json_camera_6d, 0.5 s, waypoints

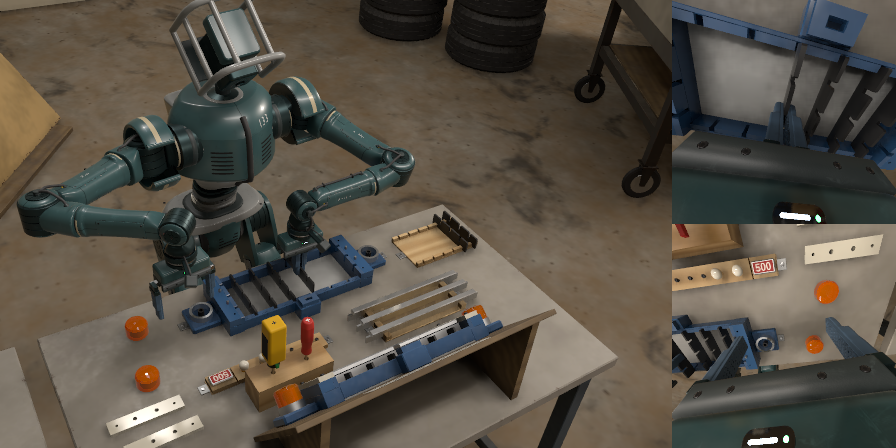R -328 170 1528, -6 79 62, -80 34 -50, 110. L -98 118 1848, -7 78 62, -85 28 -44, 4. Base. Camera 1296, 7 -79 -61
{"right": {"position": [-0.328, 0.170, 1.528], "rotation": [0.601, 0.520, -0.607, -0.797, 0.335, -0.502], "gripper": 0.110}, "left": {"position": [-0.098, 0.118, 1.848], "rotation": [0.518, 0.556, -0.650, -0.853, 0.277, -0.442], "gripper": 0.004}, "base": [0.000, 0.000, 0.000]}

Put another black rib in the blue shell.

{"right": {"position": [-0.328, 0.170, 1.528], "rotation": [0.601, 0.520, -0.607, -0.797, 0.335, -0.502], "gripper": 0.110}, "left": {"position": [-0.099, 0.128, 1.857], "rotation": [0.518, 0.556, -0.650, -0.853, 0.277, -0.442], "gripper": 0.000}, "base": [0.000, 0.000, 0.000]}
